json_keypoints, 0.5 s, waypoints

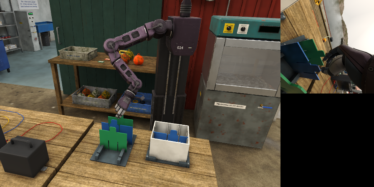R 339 -415 1001, -5 -53 -85, 97 -22 8, 20, tips 13 23 104, 20 55 105, 5 56 105, -8 34 55, -18 33 49. Base. Camera 1254 -410 1570, -90 11 -43, 11 99 4
{"arm": {"points": [344.7, -351.1, 1102.3, 319.9, -410.3, 999.0, 358.8, -418.9, 1002.3], "thumb": [12.8, 23.1, 104.2], "index": [19.9, 55.5, 105.2], "middle": [5.2, 56.0, 105.1], "ring": [-8.0, 33.5, 55.2], "little": [-18.2, 32.8, 49.5]}, "base": [0.0, 0.0, 0.000]}

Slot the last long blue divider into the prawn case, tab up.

{"arm": {"points": [340.1, -366.6, 1081.7, 313.1, -431.6, 982.4, 352.3, -440.1, 985.5], "thumb": [12.9, 23.2, 104.2], "index": [19.9, 56.1, 105.6], "middle": [5.2, 55.9, 105.1], "ring": [-8.0, 33.5, 55.3], "little": [-18.0, 32.9, 49.5]}, "base": [-0.3, -0.2, 0.000]}
